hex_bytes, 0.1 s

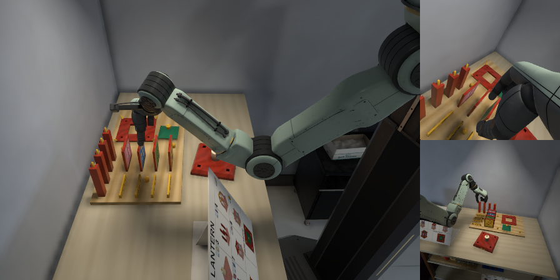R -203 601 708, -14 99 -5, -29 1 96, 31, tips 19 22 149, 19 91 150, 8 52 89, -14 49 79. Base. Camera 846, 2 66 75, 100 -3 0

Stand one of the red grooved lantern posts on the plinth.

9257C87E77E283088CBB8800800800800800800800800800800800800800800800
